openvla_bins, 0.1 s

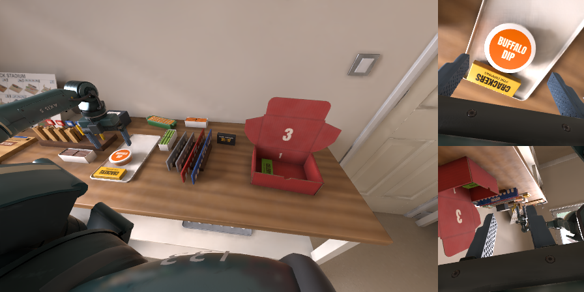R 466 127 271, -81 20 55, -35 60 -72, 40. L -425 -9 588, 0 77 64, 99 -8 10, 106. Base. Head 27 40. Camera 475, 0 -77 -64

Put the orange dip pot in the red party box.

128 128 128 128 128 128 94 128 129 129 128 128 128 246 128 128 128 128 128
